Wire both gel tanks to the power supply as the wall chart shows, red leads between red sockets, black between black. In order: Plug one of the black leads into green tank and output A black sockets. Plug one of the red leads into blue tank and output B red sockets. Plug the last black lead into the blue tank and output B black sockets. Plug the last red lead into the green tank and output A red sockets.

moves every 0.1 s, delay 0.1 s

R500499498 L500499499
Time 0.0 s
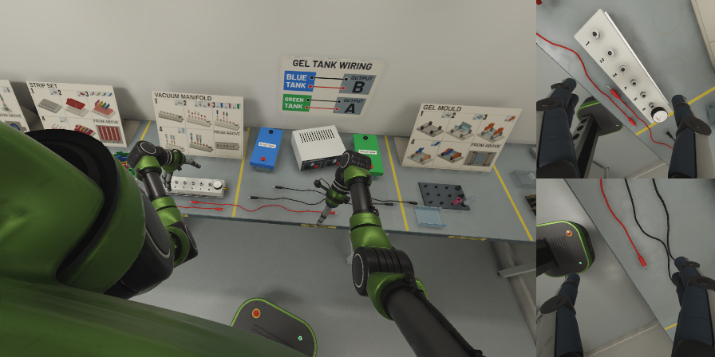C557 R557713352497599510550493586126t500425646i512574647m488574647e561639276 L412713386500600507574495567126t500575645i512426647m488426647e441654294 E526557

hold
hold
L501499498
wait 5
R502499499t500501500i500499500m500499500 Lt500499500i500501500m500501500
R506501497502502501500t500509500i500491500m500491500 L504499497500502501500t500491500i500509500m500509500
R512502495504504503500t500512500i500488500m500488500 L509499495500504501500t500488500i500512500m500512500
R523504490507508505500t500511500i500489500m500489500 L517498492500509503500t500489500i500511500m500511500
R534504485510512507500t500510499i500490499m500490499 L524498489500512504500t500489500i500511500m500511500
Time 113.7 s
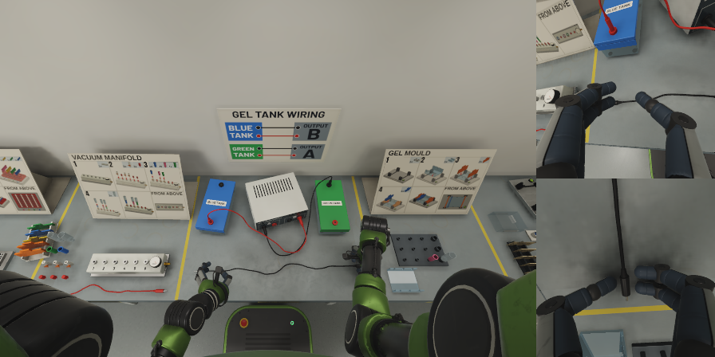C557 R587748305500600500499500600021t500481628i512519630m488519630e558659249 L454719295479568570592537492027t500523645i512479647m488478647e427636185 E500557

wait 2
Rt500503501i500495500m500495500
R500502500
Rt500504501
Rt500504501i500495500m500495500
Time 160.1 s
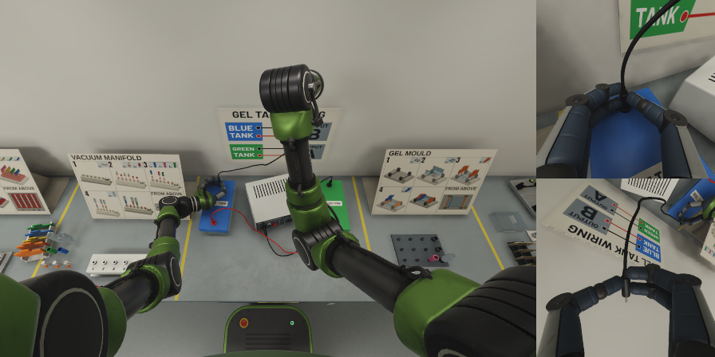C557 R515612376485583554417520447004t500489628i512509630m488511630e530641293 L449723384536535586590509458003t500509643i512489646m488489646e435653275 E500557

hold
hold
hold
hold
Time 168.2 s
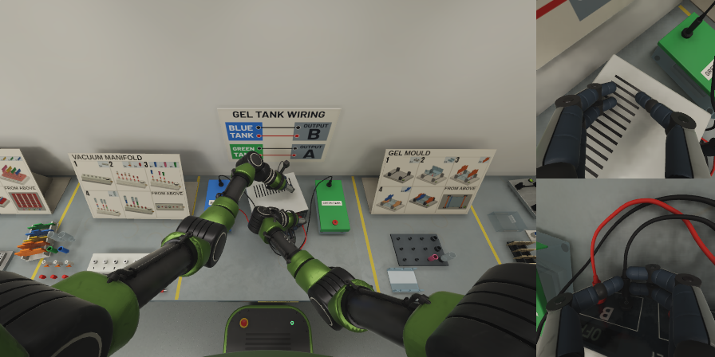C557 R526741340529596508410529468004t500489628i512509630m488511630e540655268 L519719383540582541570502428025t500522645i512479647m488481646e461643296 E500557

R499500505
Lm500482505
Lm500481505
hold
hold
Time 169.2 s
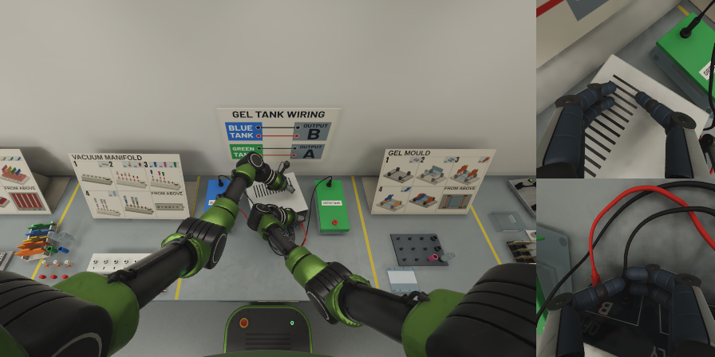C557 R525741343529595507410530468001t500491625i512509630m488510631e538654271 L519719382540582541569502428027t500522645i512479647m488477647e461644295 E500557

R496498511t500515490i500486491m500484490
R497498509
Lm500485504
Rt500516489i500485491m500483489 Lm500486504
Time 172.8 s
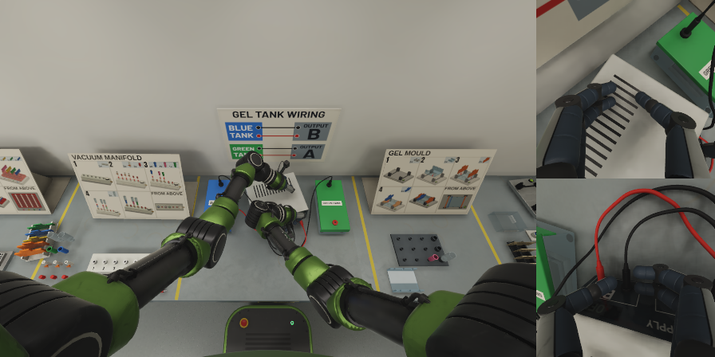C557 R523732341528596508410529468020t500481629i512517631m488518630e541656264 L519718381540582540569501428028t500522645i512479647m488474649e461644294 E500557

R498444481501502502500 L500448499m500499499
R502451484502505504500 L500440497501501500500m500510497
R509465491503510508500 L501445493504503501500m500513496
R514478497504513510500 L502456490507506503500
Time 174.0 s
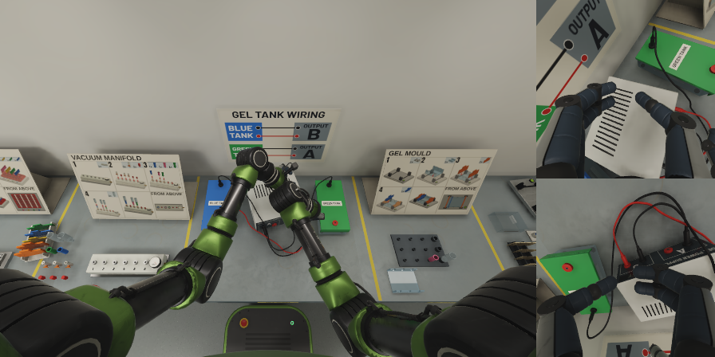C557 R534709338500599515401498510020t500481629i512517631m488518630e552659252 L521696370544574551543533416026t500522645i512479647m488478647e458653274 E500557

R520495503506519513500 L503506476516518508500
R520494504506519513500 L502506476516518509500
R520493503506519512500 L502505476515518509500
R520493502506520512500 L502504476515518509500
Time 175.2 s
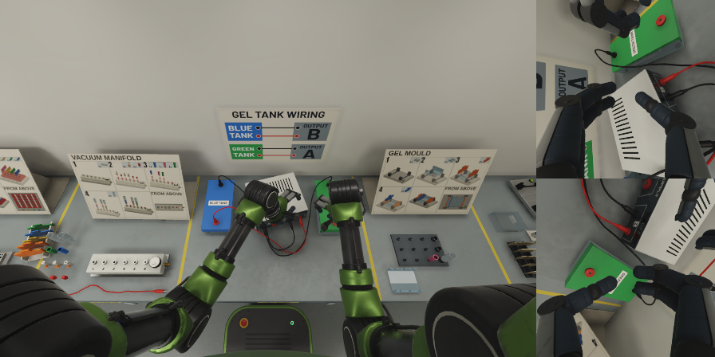C557 R553703342478587543437453562020t500481629i512517631m488518630e556659243 L524701347557563553475575438026t500522645i512479647m488478647e452659254 E500557

R520492501505520512500 L501503475512520510500
R520492501505520512500 L501503475512520510500
R520492501505520512500 L501504476512520510500
R519492501505520512500 L501503476512520510500
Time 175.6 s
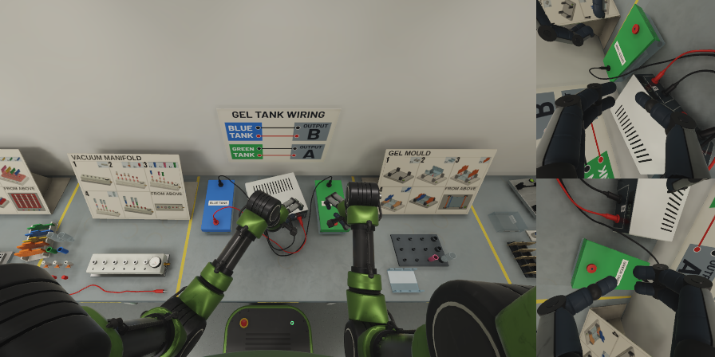C557 R560701343477582553460443571020t500481629i512517631m488518630e555659241 L524702339562562548454578457026t500522645i512479647m488478647e449659248 E500557

R519492501505520513500 L501503476511520511500
R519492500505520513500 L501502476511520511500
R520491500505520513500 L500503477510521511500
R520491500504520512500 L500502477510521510500
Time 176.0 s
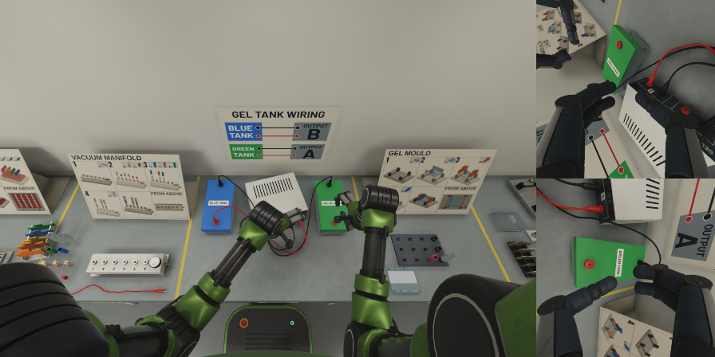C557 R566698344478575562486435574020t500481629i512517631m488518630e555659240 L525703332564564542438575480026t500522645i512479647m488478647e446660244 E500557

R520491501504519513500 L500502477510521510500
R519491501504519513500 L500502477510521511500
R519491500505519513500 L501502477510521511500
R520491500505520513500 L500502477510521511500
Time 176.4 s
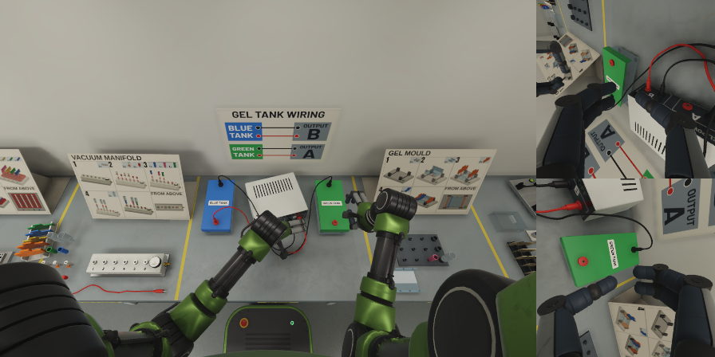C557 R573695345482569570512431572020t500481629i512517631m488518630e554659239 L525704325565568533427568504026t500522645i512479647m488478647e443659241 E500557

R520490500505519514500 L501502477510521511500
R520490500504519514500 L500501478509520511500
R519490500504518514500 L500501479509520511500
R517491500504517513500 L500501481508519510500
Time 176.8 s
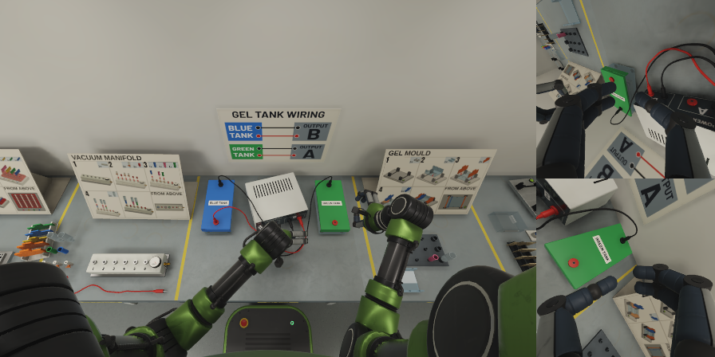C557 R579692345488564576537432563020t500481629i512517631m488518630e553659239 L525705317563573526423557529026t500522645i512479647m488478647e440659239 E500557

R514492500504514510500 L500501484507516508500
R510494499503510507500 L500500488505511506500
R506496499502506504500 L499500492503506503500
L499500496501503501500
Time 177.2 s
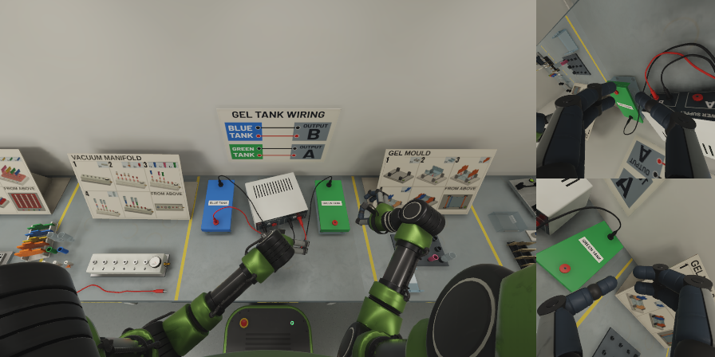C557 R584690346493560580554435553020t500481629i512517631m488518630e552659238 L525705313560577521424547546026t500522645i512479647m488478647e438659238 E500557

R501499499500501501500 L499500498
hold
hold
hold
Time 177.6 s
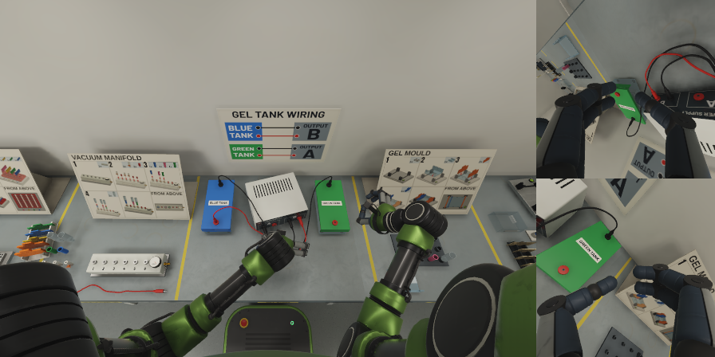C557 R585689346493559580556436552020t500481629i512517631m488518630e552659239 L525705312560577520425546547026t500522645i512479647m488478647e438659238 E500557

hold
hold
R498498498
R497498497 L499499499
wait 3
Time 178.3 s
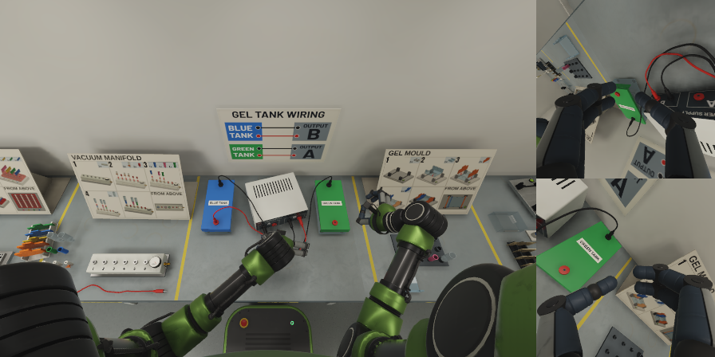C557 R584689345493559580556435552020t500481629i512517631m488518630e552659238 L525705312560577520425546547026t500522645i512479647m488478647e438659238 E500557

hold
Rt500496505i500505505m500504505
Rt500480515i500520514m500519514
Rt500460517i500540517m500540517
Rt500453511i500544511m500544511
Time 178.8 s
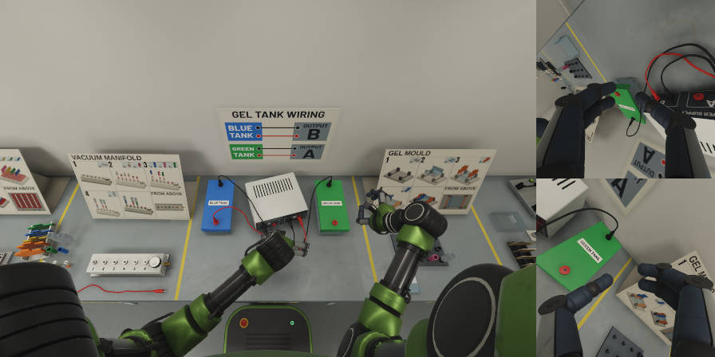C557 R584689345493559580556435552057t500462643i512536644m488536644e552659238 L525705312560577520425546547026t500522645i512479647m488478647e438659238 E500557

Ri500537502m500537502
Rt500481498i500521498m500521498
Rt500492498
hold
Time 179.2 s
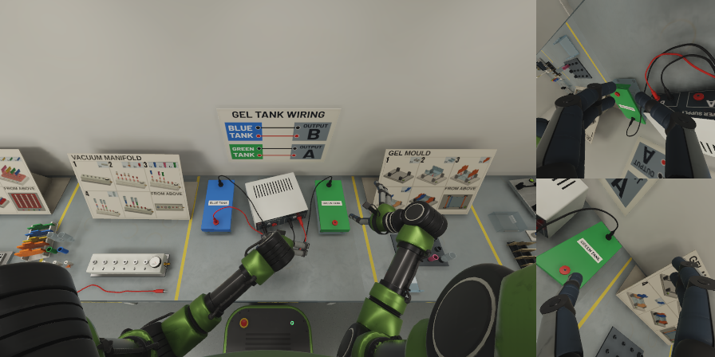C557 R584689345493559580556436552126t500427646i512573647m488573647e552659238 L525705312560577520425546547026t500522645i512479647m488478647e438659238 E500557

hold
Lt500506502i500495502m500495502
Lt500521505i500479504m500480504
Lt500537503i500464503m500464503
Lt500545498i500460499m500460499
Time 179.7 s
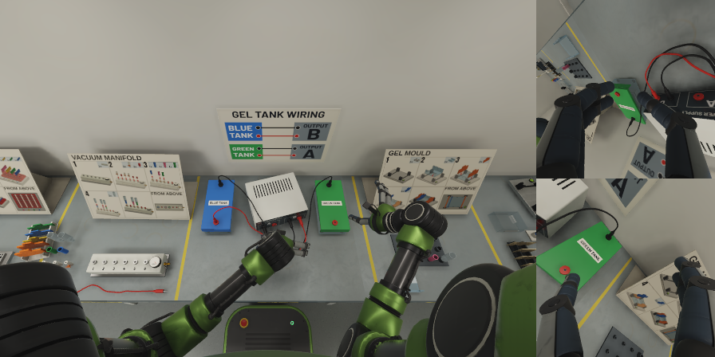C557 R584689345493559580556435552126t500425645i512574647m488574646e552659238 L525705312560577520425546547050t500534649i512467650m488467650e438659238 E500557

Lt500534496i500465496m500465496
Lt500519496m500479496
hold
hold
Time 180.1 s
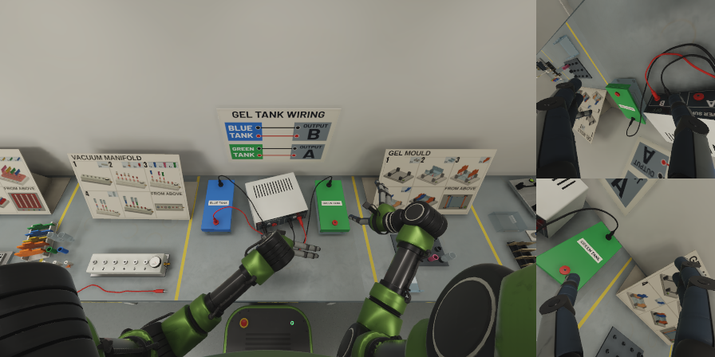C557 R584689345493559580556436552126t500425645i512574647m488574646e552659238 L525705312560577520425546547126t500574646i512428647m488428647e438659238 E500557

R500498499t500502500i500497500m500497500 L499498498t500498499i500502499m500502499
R500497499t500511500i500489500m500489500 L499497498t500490500i500511500m500511500
Rt500512500i500488500m500488500 Lt500489500i500511500m500511500
Rt500511500i500489500m500489500 Lt500489500i500511500m500511500
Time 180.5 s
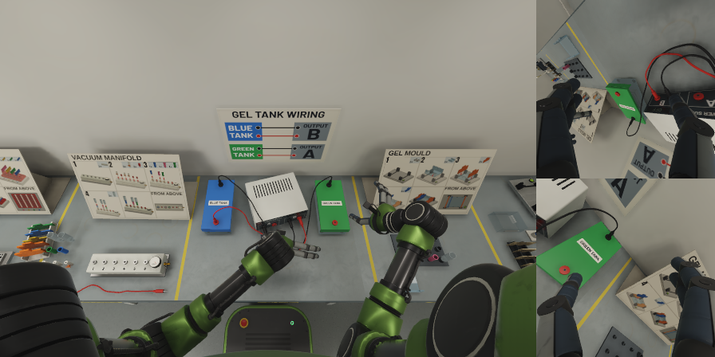C557 R584689345493559580556435552113t500434646i512564647m488564647e552659238 L525705312560577520425546547114t500566646i512436647m488436647e438659238 E500557

R499498499t500511500i500489500m500489500 Lt500490499i500510499m500510499
Rt500511500i500489500m500489500 Lt500489499i500510499m500510499
Rt500511500i500489500m500489500 Lt500489500i500511500m500510500
Rt500511500i500489500m500489500 Lt500488500i500512499m500512499
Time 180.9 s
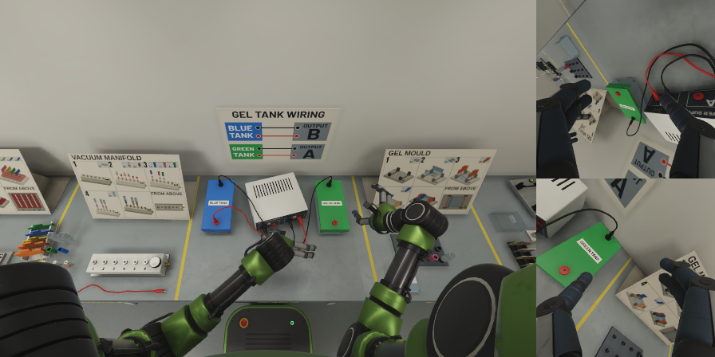C557 R584688345493559580556436552087t500447646i512551647m488551647e552659238 L525705312560577520425546547089t500553645i512448646m488448647e438659238 E500557

Rt500511500i500489500m500488500 Lt500488495i500512495m500512495
Rt500511500i500489500m500488500 Lt500488491i500512490m500512491
Rt500511500i500488500m500488500 Lt500487485i500513486m500513486 B499503500
Rt500511500i500488500m500488500 Lt500488488i500511489m500511489 B497511500
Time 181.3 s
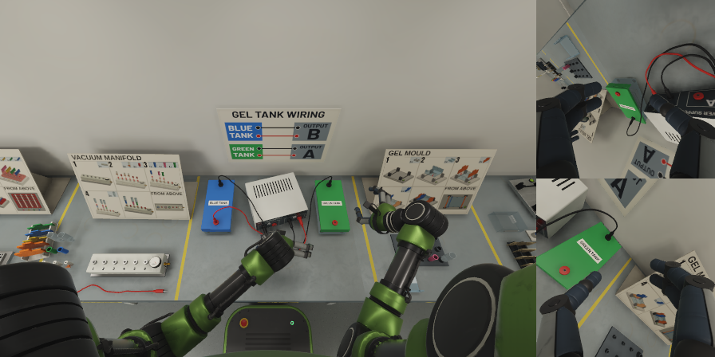C557 R584688345493559580556436552061t500460646i512538647m488538647e552659238 L525705312560577520425546547056t500538637i512465637m488464638e438659238 E500557

Rt500512500i500488500m500488500 L499499499t500489493i500510494m500510493 B493521500
Rt500512500i500488500m500488500 Lt500490497i500510497m500510497 B490531500
R494497497t500504499i500497499m500497499 Lt500494499i500506499m500506499 B487539500
Rt500515495i500488497m500489497 Lt500494499i500506499m500506499 B485547500
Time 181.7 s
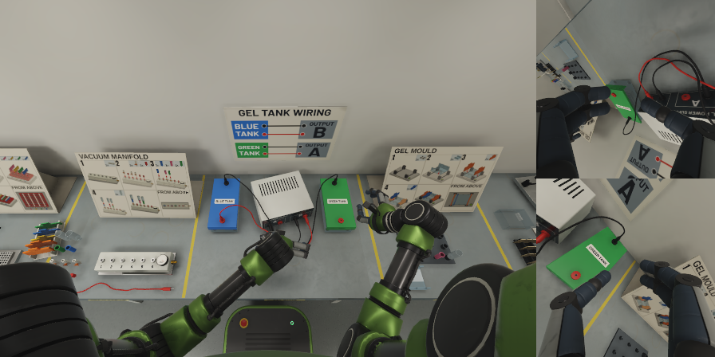C557 R583689345493559580556436552035t500473646i512526647m488525647e550659237 L524705311560577520425546547032t500525630i512476631m488476631e436659237 E500557

Rt500503499i500498499m500498499 Lt500495500i500505500m500505500 B483554500
Rt500514495i500489497m500489497 Lt500495498i500504499m500504499 B481559500
Rt500497502i500501501m500501501 Lt500499500i500501500m500501500 B480563500
Rt500504500i500496500m500496500 Lt500495498i500504499m500504499 B479566500
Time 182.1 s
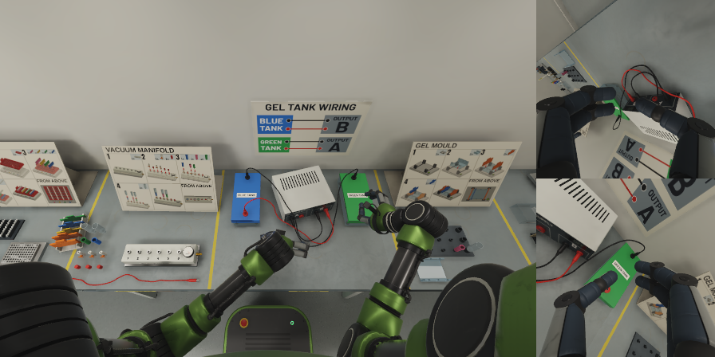C557 R584688345493559580556436552018t500483642i512518645m488518644e552659238 L525705312560577520425546547023t500520628i512480630m488480630e438659238 E500557

Rt500495503i500503502m500503502 Lt500500501i500501500m500501500 B478569500
Lt500496499i500503499m500503499 B478569500
Lt500502502i500499501m500499501 B478568500
Lt500501501 B479565500
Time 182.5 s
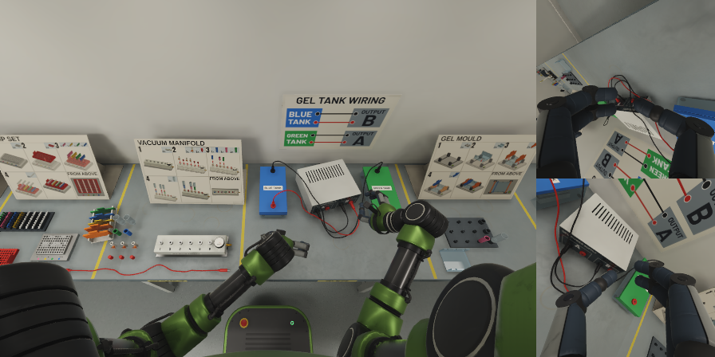C557 R585688345493559580556435552025t500479645i512521646m488520646e552659238 L525704312560577520425546547019t500518628i512482630m488482630e439659238 E500557

Lt500502501m500499501 B480562500
B482557500
B484551500
B486543500
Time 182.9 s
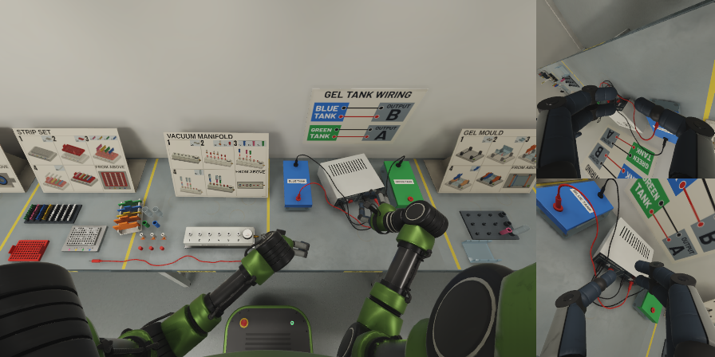C557 R585688345494559580556435552025t500478645i512521646m488521646e553659239 L526704312561577520425547547022t500520630i512481631m488481631e439659238 E500557

B489535501
B492526501
B495517500
hold
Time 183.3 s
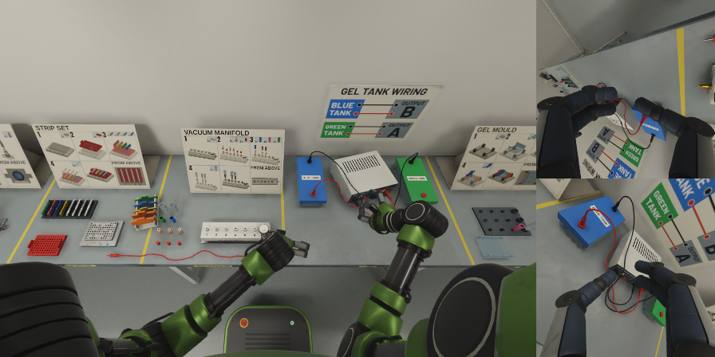C557 R585688345494559580555435552025t500478645i512521646m488521646e554659239 L526704312561577520425547547022t500520630i512481631m488481631e440659238 E500557

hold
hold
R502498500500499499500 L500503500501502502500 B500501500
R499494499501499497500 L494505499503504504500
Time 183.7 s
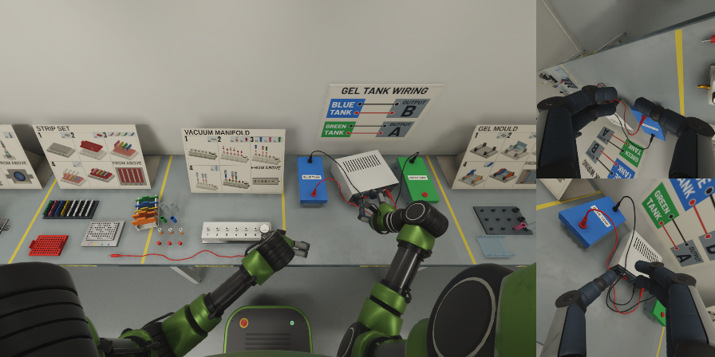C557 R584689345493559580556436552025t500478645i512521646m488521646e551659238 L525705312560577520425546547022t500520630i512481631m488481631e437659237 E500557

R497489499502497494500 L488511499505509507500
R497485500503496492500 L485515499507512510500
R500483501504495491500 L485519500508516512500
R502482502504495490500 L485521501509517514500
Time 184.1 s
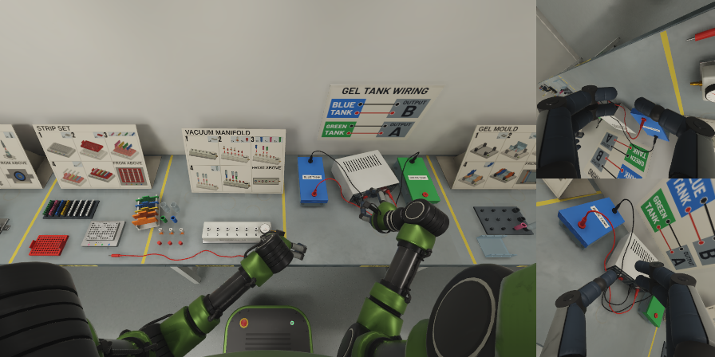C557 R585685346494558582548430553025t500478645i512521646m488521646e553659238 L522709312555582518427536559022t500520630i512481631m488481631e438659237 E500557

R503481502504495490500 L485522501509518515500
R502481501504494489500 L484522501508518516500
R502480501504494489500 L484522500508518516500
R501480501504494489500 L483521500508518515500
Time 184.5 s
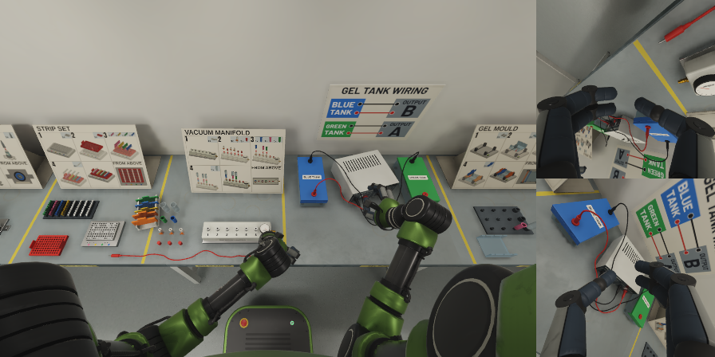C557 R585679347496555584536423552025t500478645i512521646m488521646e552659238 L516717313543589516437517575022t500520630i512481631m488481631e436659236 E500557

R500480501504495489500 L484521499508518515500
R501480501504495489500 L484520500507518515500
R501479501504495489500 L485520500507518516500
R502479501504495489500 L485519500506518516500
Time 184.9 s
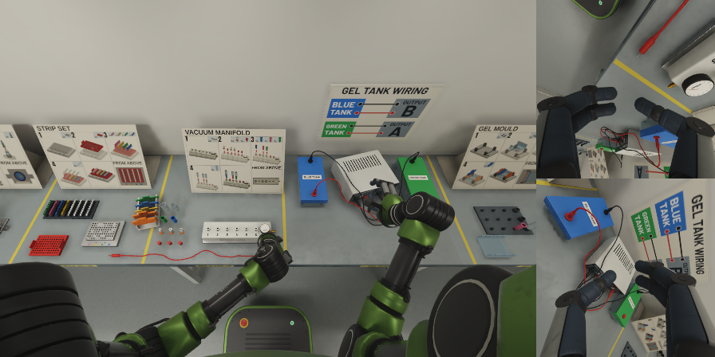C557 R586672347497551586523417550025t500478645i512521646m488521646e552659238 L511724313531594516452501588022t500520630i512481631m488481631e436659236 E500557

R502479501503495489500 L485519500506518516500
R501479501503495489500 L485519500506518516500
R501479501503495489500 L485519500506519516500
R501479501504496489500 L485519499505519516500
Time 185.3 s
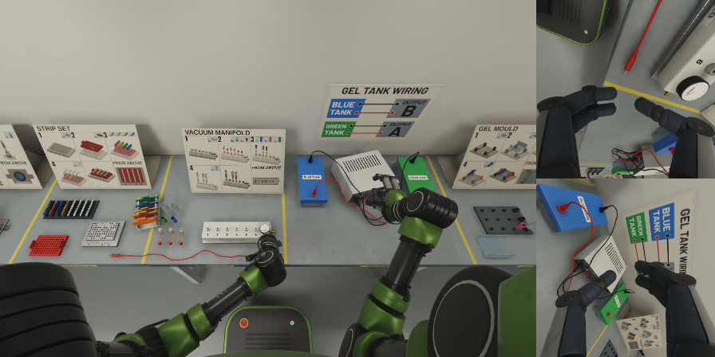C557 R586665348499548587510413548025t500478645i512521646m488521646e553659238 L506730313516597517472488595022t500520630i512481631m488481631e435659236 E500557

R501479501504496489500 L486517499505518516500
R501480501504496489500 L487516499504517515500
R501484500503497491500 L489513499504514512500
R500488500502498494500 L492509499503510509500
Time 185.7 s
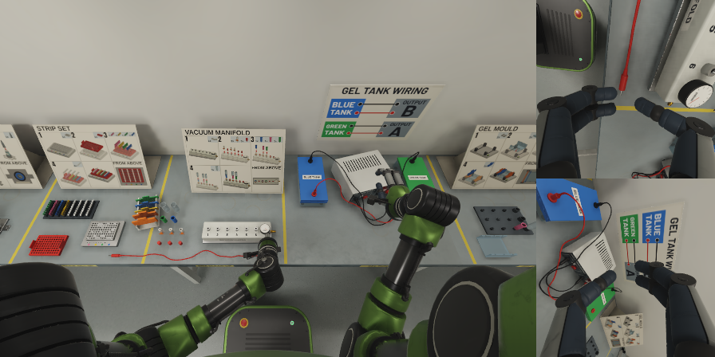C557 R587659349500545589497411545025t500478645i512521646m488521646e553659239 L501736313503598520494480598022t500520630i512481631m488481631e435659236 E500557

R500493499 L495506499
hold
R500498499500500499500
hold
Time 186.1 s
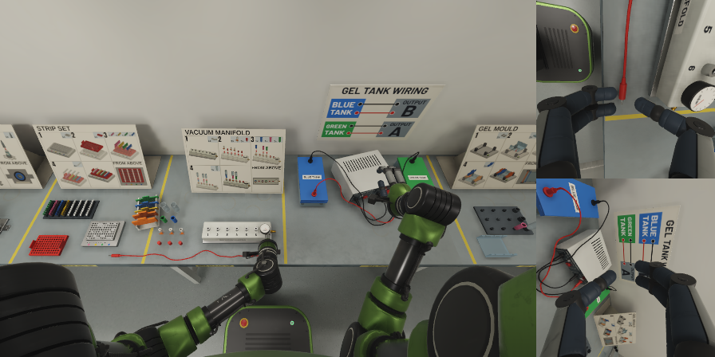C557 R587657349501544590494411544025t500478645i512521646m488521646e553659239 L500737313500598521500479598022t500520630i512481631m488481631e435659236 E500557

L500499499
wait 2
L500504499497500500500
L499510500495500500500
L499517500492500500500
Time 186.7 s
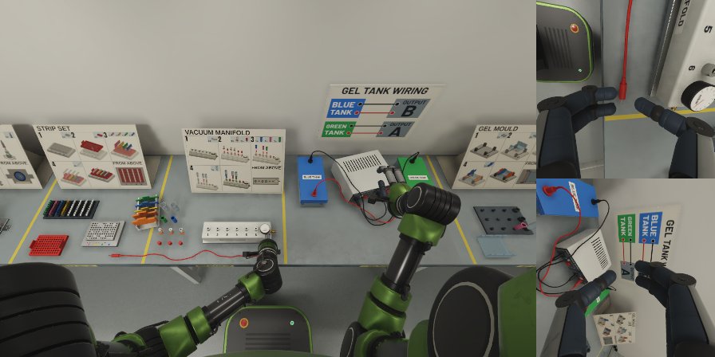C557 R587657349501544590494411544025t500478645i512521646m488521646e553659239 L500739313500598519500481598022t500520630i512481631m488481631e436659236 E500557

L499521501490500500500
L499522500492500500500
L500519500
L500513499498500500500
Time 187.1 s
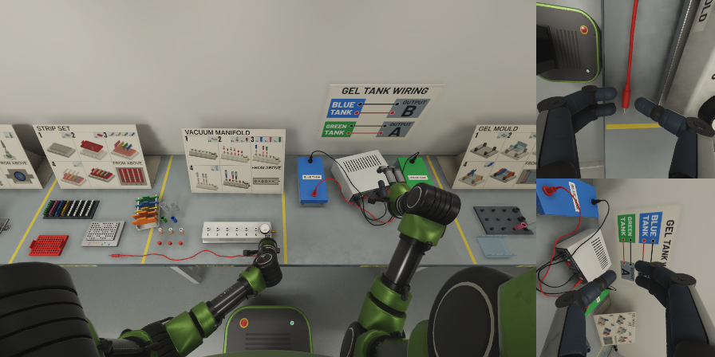C557 R587657349501544590494411544025t500478645i512521646m488521646e553659239 L500745314500599510500490599022t500520630i512481631m488481631e439659238 E500557

L499510499
hold
hold
L499506501
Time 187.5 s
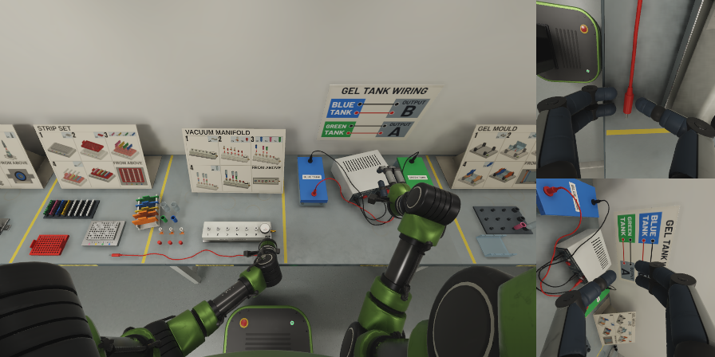C557 R587657349501544590494410544025t500478645i512521646m488521646e553659240 L500746314500599512500488599023t500521630i512481631m488481631e439659240 E500557

hold
hold
Lt500498500
Lt500495500i500505500m500505500
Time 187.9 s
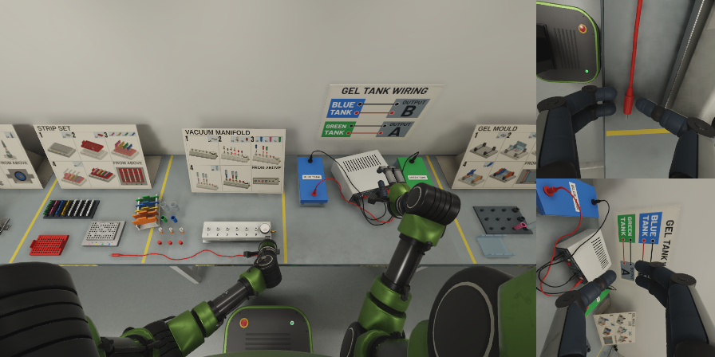C557 R587657349501544590494411544025t500478645i512521646m488521646e553659240 L500747314500599513500487599023t500521630i512481631m488481631e439659239 E500557

L499503501
Lt500494500i500505500m500505500
L499502501t500494500i500505500m500505500
Lt500495500i500505500m500505500
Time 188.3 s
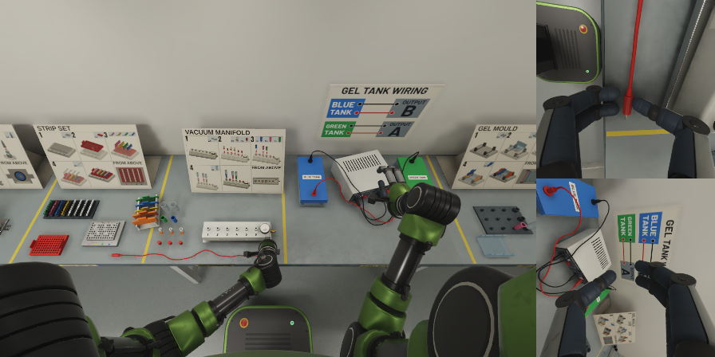C557 R587657349501544590494411544025t500478645i512521646m488521646e553659240 L500747314500599512500488599011t500514630i512487631m488487631e439659239 E500557

Lt500501500i500505500m500505500
Li500505500m500500499
Lt500498499i500501499m500501499
Lm500501499
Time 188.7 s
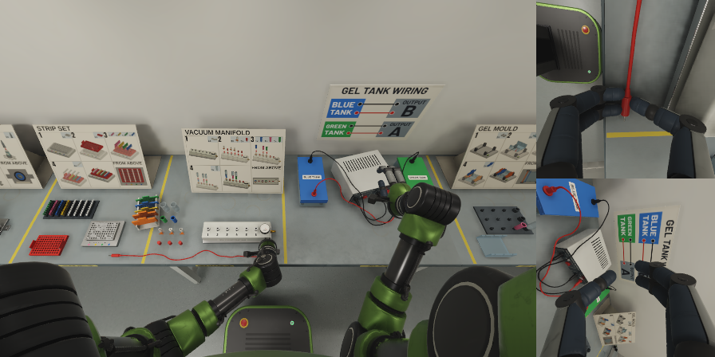C557 R587657349501544590494411544025t500478645i512521646m488521646e553659240 L500747313500599510500490599007t500514630i512491631m488488630e440659239 E500557

Lt500499500i500499500m500501501
Lt500501500i500499500m500500501
Lt500503500i500498500m500498500
Lt500505500i500497500m500497500
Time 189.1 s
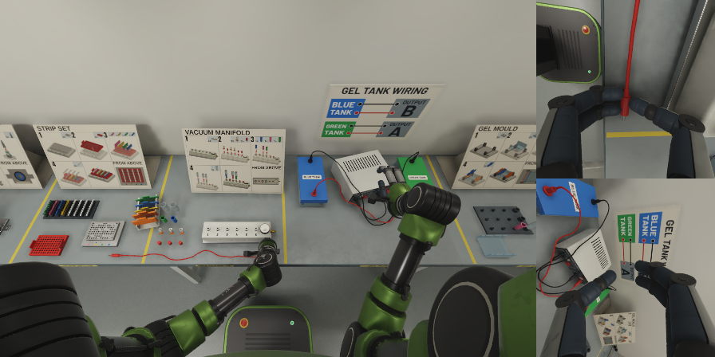C557 R587657349501544590494411544025t500478645i512521646m488521646e553659239 L500747313500600510500490600008t500513630i512488631m488488631e440659239 E500557

Lt500506500i500496500m500495500
Lt500510500i500491500m500492500
Lt500510500i500491500m500492500
Lt500509500i500491500m500493500
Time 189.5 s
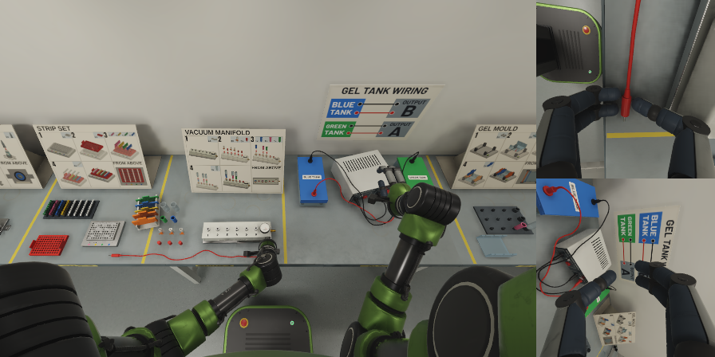C557 R587657349501544590494411544025t500478645i512521646m488521646e553659239 L500747313499600509500491600019t500519629i512483630m488482630e440659239 E500557

Lt500507500m500495501
Li500496501m500496501
hold
Lt500501500i500499501m500499501
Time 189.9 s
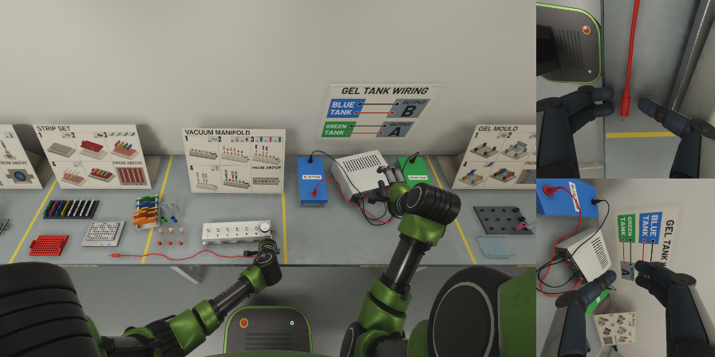C557 R587657349501544590494411544025t500478645i512521646m488521646e553659239 L500747313500600509500491600030t500525629i512478630m488478630e440659239 E500557

Li500500501
Lt500499500i500501501m500501501
Lt500498500i500502501
Lt500497501i500503501m500502501
hold
Lt500497500i500502500m500502500
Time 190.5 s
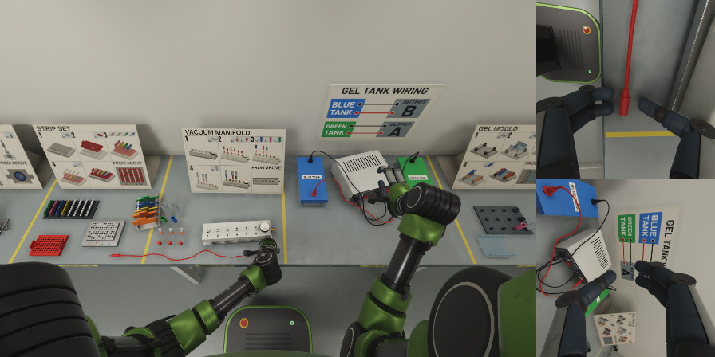C557 R587657349501544590494411544025t500478645i512521646m488521646e553659239 L500747314500600509500491600026t500523630i512479631m488479631e440659239 E500557

Li500502500
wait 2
Lt500495500i500506500m500505500
L499501499
Lt500495500i500505500m500505500
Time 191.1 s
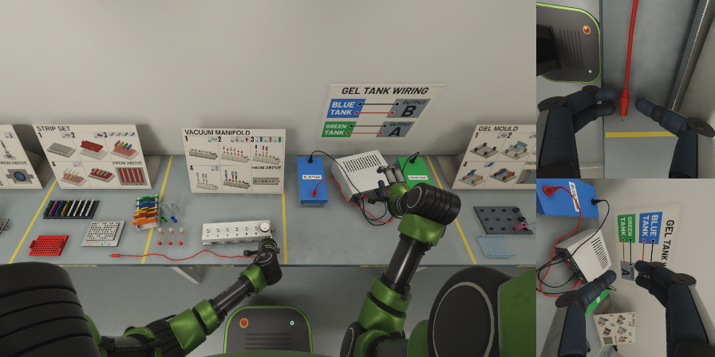C557 R587657349501544590494411544025t500478645i512521646m488521646e553659239 L500747314500600509500491600018t500518630i512484631m488483631e440659239 E500557

Lt500495500i500505500m500505500
Lt500495500i500505500m500505500
Lt500495500i500505500m500505500
Lt500499500i500501500m500501500
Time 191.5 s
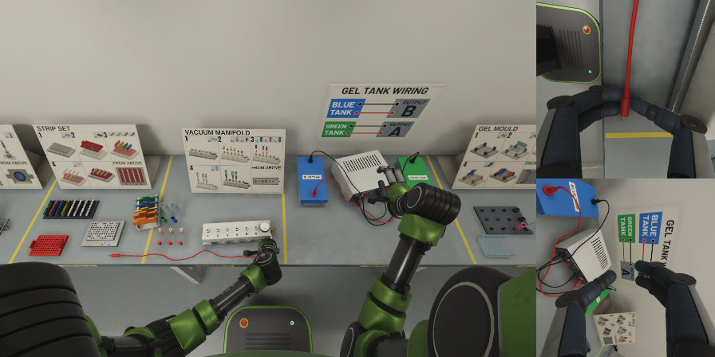C557 R587657349501544590494411544025t500478645i512521646m488521646e553659239 L500747313500600509500491600007t500513630i512489631m488488631e440659239 E500557

Lt500498498i500501499m500501499
Lt500496497i500502498m500502498
Lt500496497
Lt500496498i500503499m500503499
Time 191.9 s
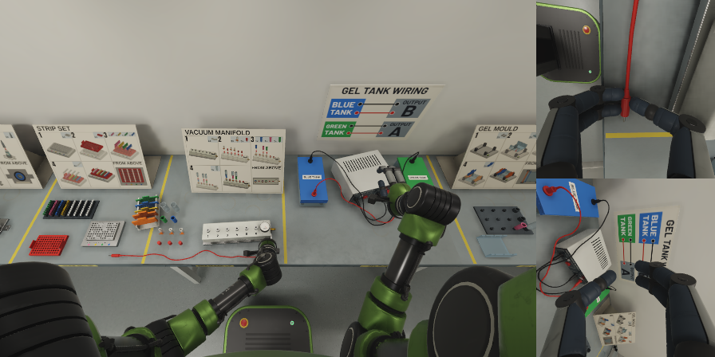C557 R587657349501544590494411544025t500478645i512521646m488521646e553659239 L500747313500600509500491600006t500512629i512490630m488488630e440659239 E500557

hold
hold
L501497500
L501494500
